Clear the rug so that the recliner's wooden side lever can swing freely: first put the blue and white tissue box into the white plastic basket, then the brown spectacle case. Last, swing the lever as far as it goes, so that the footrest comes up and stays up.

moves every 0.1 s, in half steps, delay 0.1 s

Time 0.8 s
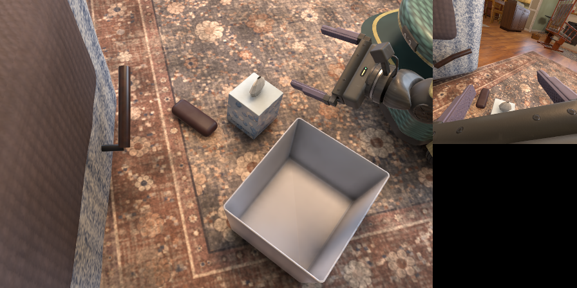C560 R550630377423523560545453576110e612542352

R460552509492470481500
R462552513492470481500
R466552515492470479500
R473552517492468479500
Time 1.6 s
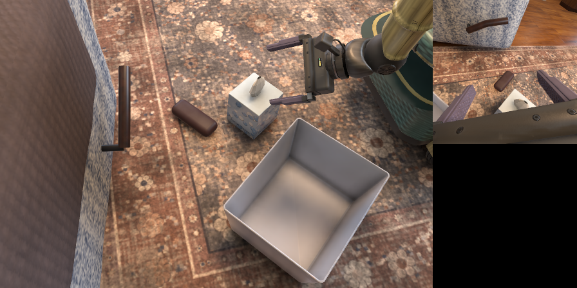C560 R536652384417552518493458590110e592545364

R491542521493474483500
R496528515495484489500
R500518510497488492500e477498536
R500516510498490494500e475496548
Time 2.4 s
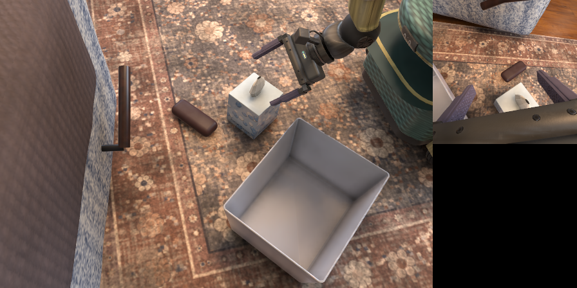C560 R534664390424565496466466588110e572548389

R500514510496490495500e462522656
R500514510496490495500e472532659
R498514511496490495500e481540652
R498514511496490495500e493546641
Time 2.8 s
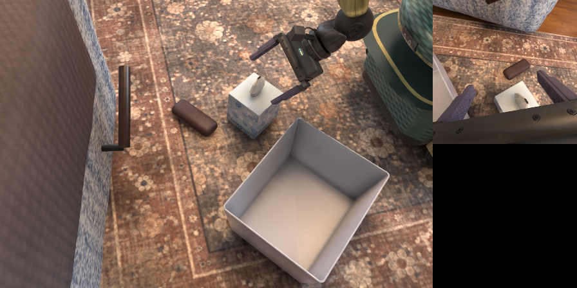C560 R535667393428568490459469586110e563554421

R499514513496490495500e504548628
R502516516497488492500e515554630
R504524522496484491500e528570645
R505530528495480489500e544574646
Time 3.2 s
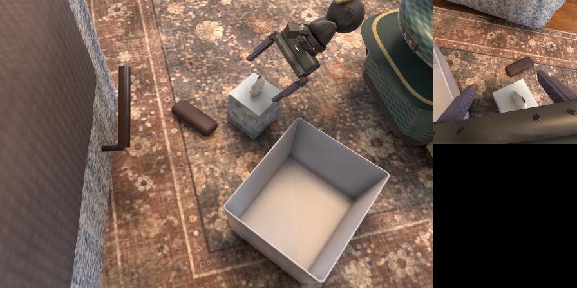C560 R535670396433572483450473582110e563566450

R507534534493478487500e555560628
R512538541491474484500e563542608
R516540543491474484500e560524583
R516532535493480487500e548512559
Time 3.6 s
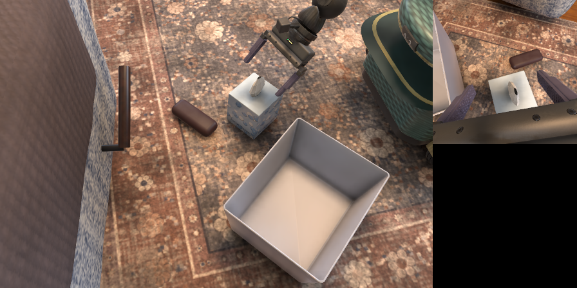C560 R537678404445577469434483574110e574580478

R509522523497486492500e531506537
R503510510e514500517
hold
hold
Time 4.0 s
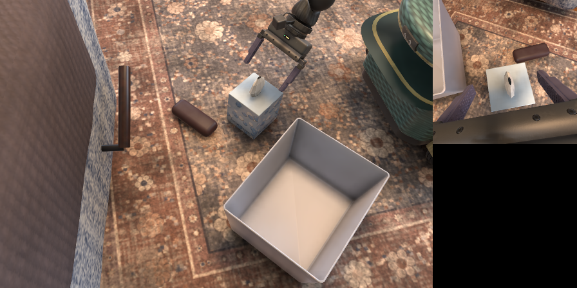C560 R539681409452579463428488568110e581583487

hold
hold
hold
R500504500
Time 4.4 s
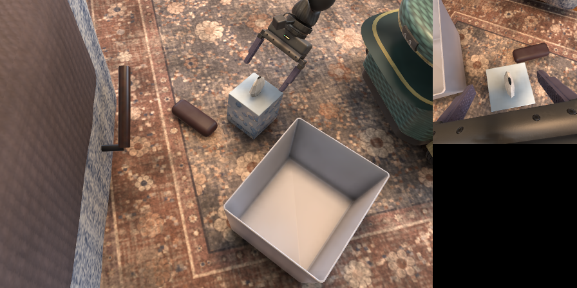C560 R539681409452579463428488568110e581583487

hold
R500504500
hold
hold
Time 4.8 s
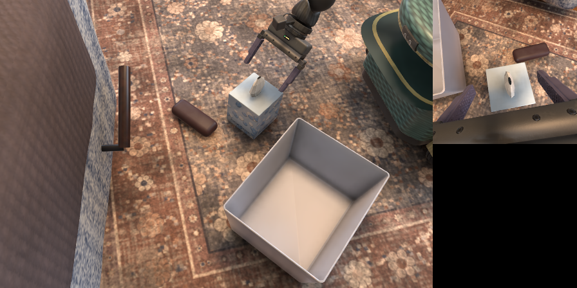C560 R539682409452579463428488568110e580584487

R499518498e501520504
R496534498e503546515
R493546500e508568521
R491552501e512582521
